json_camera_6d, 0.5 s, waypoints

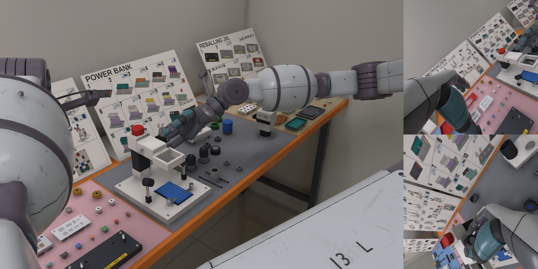R -110 10 982, -66 37 -65, -36 60 71, 24, tips 21 35 153, 30 80 154, 5 80 155. L -290 78 682, 2 88 47, 48 40 -78, 119, tips 22 14 152, 30 -130 154, 6 -130 154. Base. Camera 608, -2 -88 -47
{"right": {"position": [-0.110, 0.010, 0.982], "rotation": [-0.657, -0.706, 0.265, -0.360, 0.602, 0.713], "gripper": 0.024, "thumb": [0.021, 0.035, 0.153], "index": [0.030, 0.080, 0.154], "middle": [0.005, 0.080, 0.155]}, "left": {"position": [-0.290, 0.078, 0.682], "rotation": [0.876, -0.239, 0.418, 0.482, 0.401, -0.779], "gripper": 0.119, "thumb": [0.022, 0.014, 0.152], "index": [0.030, -0.130, 0.154], "middle": [0.006, -0.130, 0.154]}, "base": [0.000, 0.000, 0.000]}

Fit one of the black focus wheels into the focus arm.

{"right": {"position": [-0.117, 0.014, 0.975], "rotation": [-0.656, -0.706, 0.265, -0.360, 0.601, 0.713], "gripper": 0.009, "thumb": [0.022, 0.052, 0.149], "index": [0.030, 0.070, 0.152], "middle": [0.006, 0.073, 0.152]}, "left": {"position": [-0.290, 0.079, 0.682], "rotation": [0.876, -0.239, 0.418, 0.482, 0.401, -0.779], "gripper": 0.119, "thumb": [0.022, 0.014, 0.152], "index": [0.030, -0.130, 0.154], "middle": [0.006, -0.130, 0.154]}, "base": [0.000, 0.000, 0.000]}
